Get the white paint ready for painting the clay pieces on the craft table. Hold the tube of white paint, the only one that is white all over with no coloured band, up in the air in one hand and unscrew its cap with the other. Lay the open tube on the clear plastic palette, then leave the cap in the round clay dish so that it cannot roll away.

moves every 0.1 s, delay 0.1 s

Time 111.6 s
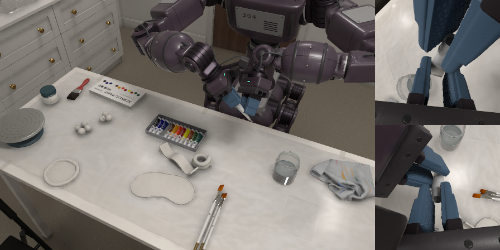C544 R531647426564575482497478402012e457638504 L540657423470569434458552574019e636617428

R501501500466460509500
R501501500466460509500
R501501500467460509500
R501500500467459509500
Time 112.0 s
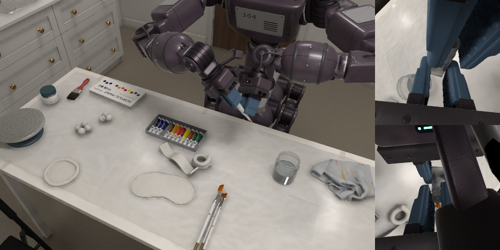C544 R531647426564575482558437448012e458640504 L540658423470569434458553574019e636617428

R501500500466459509500
R501501500466460509500
R501501500468463508512
R501501500480476505500
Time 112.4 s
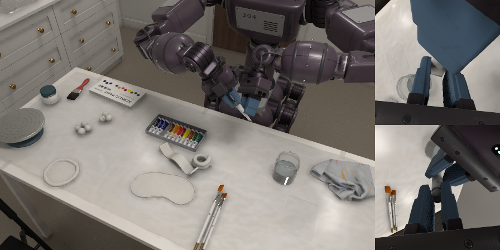C544 R531647426564575482577437512012e459641504 L540657423470569434458553574019e636617428

hold
hold
R500500500500500500500
hold
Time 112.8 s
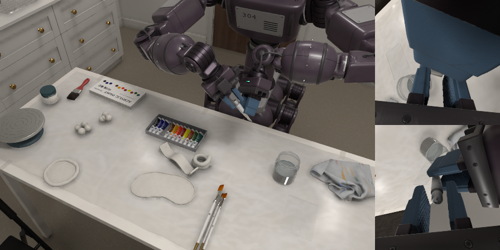C544 R531648426564575483574445539024e459642504 L540657423470569434458553574019e636617428

R500500500
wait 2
R500500500514516496500 L500500500500500500508
R500500500527533492500
R499500500533539491500
